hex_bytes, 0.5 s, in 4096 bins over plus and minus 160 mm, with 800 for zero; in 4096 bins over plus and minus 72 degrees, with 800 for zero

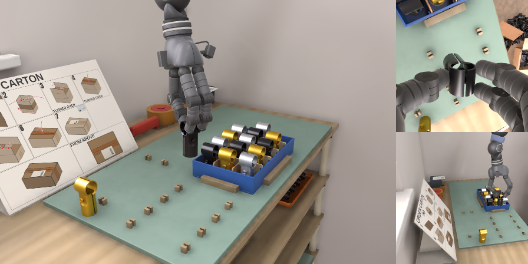R -20 271 726, 12 97 -20, 49 -23 -84, 28, tips 0 -25 176, 15 25 178, -15 25 178. Base. Camera 470, 0 38 93, 100 1 0

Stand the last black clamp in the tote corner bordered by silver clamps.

D624F16A97FD758A94E9A800800800800800800800800800800800800
